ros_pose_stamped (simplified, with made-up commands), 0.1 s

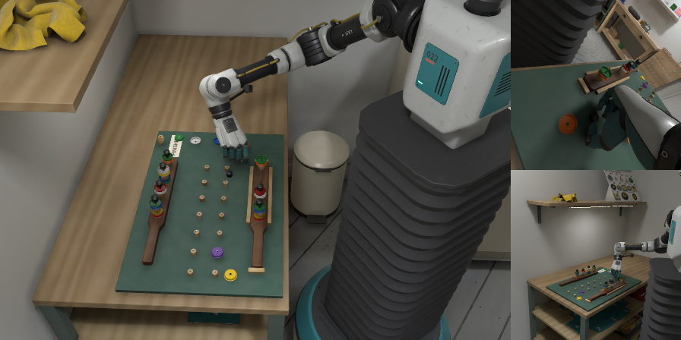R 313 -418 18, 1 0 -100, 4 100 0, 17, tips 17 24 106, 17 68 107, 7 44 74, -10 40 66, -21 39 59. Base. Camera 837 521 1048, -37 -60 -71, -85 53 0
pose: {position: {x: 0.3127, y: -0.4180, z: 0.0181}, orientation: {x: 0.020, y: 1.000, z: 0.001, w: 0.003}}
gripper: {position: 0.0171}
thumb: {thumb_x: 0.0169, thumb_y: 0.0239, thumb_z: 0.1065}
index: {index_x: 0.0174, index_y: 0.0682, index_z: 0.1075}
middle: {middle_x: 0.0067, middle_y: 0.0440, middle_z: 0.0738}
ring: {ring_x: -0.0103, ring_y: 0.0398, ring_z: 0.0658}
little: {little_x: -0.0213, little_y: 0.0388, little_z: 0.0594}
base: {forward: 0.0000, left: 0.0000, turn_left: 0.000}

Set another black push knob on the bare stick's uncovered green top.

pose: {position: {x: 0.3125, y: -0.4177, z: 0.0105}, orientation: {x: 0.019, y: 1.000, z: 0.001, w: 0.003}}
gripper: {position: 0.0163}
thumb: {thumb_x: 0.0169, thumb_y: 0.0239, thumb_z: 0.1055}
index: {index_x: 0.0176, index_y: 0.0680, index_z: 0.1075}
middle: {middle_x: 0.0067, middle_y: 0.0440, middle_z: 0.0739}
ring: {ring_x: -0.0104, ring_y: 0.0399, ring_z: 0.0661}
little: {little_x: -0.0210, little_y: 0.0388, little_z: 0.0593}
